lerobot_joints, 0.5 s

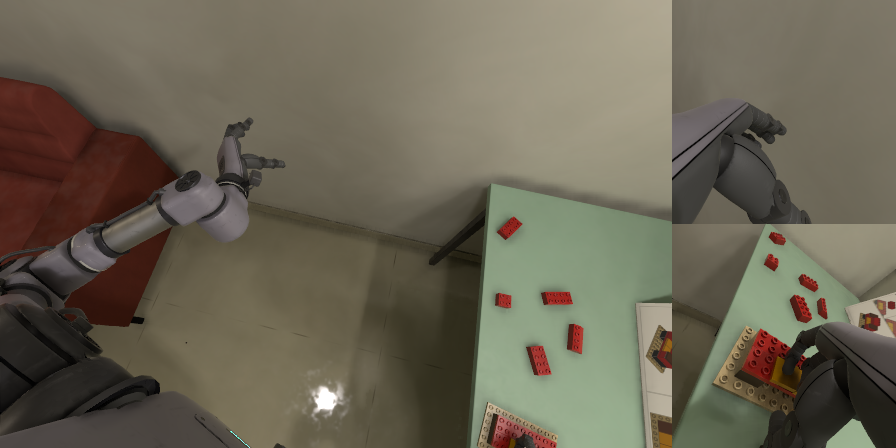R joints -54 40 116 -4 -26 42, 225 -414 35, 1 -5 -100, 100 2 1, 24, tips 15 19 108, 23 72 107, 5 43 74, -11 40 66, -27 38 59. L joints -19 48 131 159 68 -53, 463 400 247, 83 -5 -56, -23 -94 -25, 96, tips 15 12 123, 26 -106 124, 5 -106 125, -16 -106 122, -40 -102 103. Torso joints 525. Base. Camera 207 31 832, 30 20 -93, 56 -83 0
{"right_j1.pos": -53.6, "right_j2.pos": 40.2, "right_j3.pos": 115.9, "right_j4.pos": -4.4, "right_j5.pos": -26.0, "right_j6.pos": 41.5, "right_grip.pos": 25, "right_thumb_x.pos": 15.2, "right_thumb_y.pos": 18.8, "right_thumb_z.pos": 108.4, "right_index_x.pos": 23.2, "right_index_y.pos": 71.7, "right_index_z.pos": 107.4, "right_middle_x.pos": 5.0, "right_middle_y.pos": 43.3, "right_middle_z.pos": 73.9, "right_ring_x.pos": -11.3, "right_ring_y.pos": 40.2, "right_ring_z.pos": 65.8, "right_little_x.pos": -27.1, "right_little_y.pos": 37.9, "right_little_z.pos": 59.2, "left_j1.pos": -18.5, "left_j2.pos": 48.1, "left_j3.pos": 131.3, "left_j4.pos": 159.3, "left_j5.pos": 68.2, "left_j6.pos": -53.3, "left_grip.pos": 100, "left_thumb_x.pos": 15.1, "left_thumb_y.pos": 12.0, "left_thumb_z.pos": 123.1, "left_index_x.pos": 25.9, "left_index_y.pos": -105.6, "left_index_z.pos": 124.4, "left_middle_x.pos": 5.0, "left_middle_y.pos": -106.4, "left_middle_z.pos": 125.3, "left_ring_x.pos": -16.1, "left_ring_y.pos": -106.4, "left_ring_z.pos": 121.7, "left_little_x.pos": -39.8, "left_little_y.pos": -102.1, "left_little_z.pos": 103.1, "t1.pos": 525.2, "forward.pos": 0.0, "left.pos": 0.0, "turn_left.pos": 0.0}

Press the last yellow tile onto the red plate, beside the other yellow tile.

{"right_j1.pos": -51.7, "right_j2.pos": 35.4, "right_j3.pos": 114.5, "right_j4.pos": -1.3, "right_j5.pos": -26.3, "right_j6.pos": 33.9, "right_grip.pos": 27, "right_thumb_x.pos": 15.3, "right_thumb_y.pos": 18.4, "right_thumb_z.pos": 108.9, "right_index_x.pos": 23.2, "right_index_y.pos": 76.1, "right_index_z.pos": 111.7, "right_middle_x.pos": 5.0, "right_middle_y.pos": 43.4, "right_middle_z.pos": 74.0, "right_ring_x.pos": -11.4, "right_ring_y.pos": 40.2, "right_ring_z.pos": 65.3, "right_little_x.pos": -27.1, "right_little_y.pos": 37.9, "right_little_z.pos": 59.3, "left_j1.pos": -18.9, "left_j2.pos": 49.6, "left_j3.pos": 131.4, "left_j4.pos": 159.7, "left_j5.pos": 68.5, "left_j6.pos": -52.3, "left_grip.pos": 100, "left_thumb_x.pos": 15.0, "left_thumb_y.pos": 11.9, "left_thumb_z.pos": 123.1, "left_index_x.pos": 25.9, "left_index_y.pos": -105.4, "left_index_z.pos": 124.4, "left_middle_x.pos": 5.0, "left_middle_y.pos": -106.2, "left_middle_z.pos": 125.3, "left_ring_x.pos": -16.1, "left_ring_y.pos": -106.4, "left_ring_z.pos": 121.7, "left_little_x.pos": -39.7, "left_little_y.pos": -102.0, "left_little_z.pos": 103.2, "t1.pos": 524.3, "forward.pos": 0.0, "left.pos": 0.2, "turn_left.pos": 0.0}
